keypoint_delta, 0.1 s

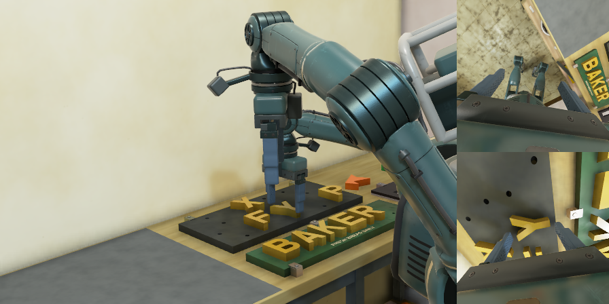R 109 571 1584, -1 100 -1, 65 0 -76, 87. L 57 310 1038, 0 100 0, 14 0 99, 110. Base. Camera 604, -1 26 96, 100 5 0

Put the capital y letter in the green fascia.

R500513500505500494495500506 L500500500 B500500500
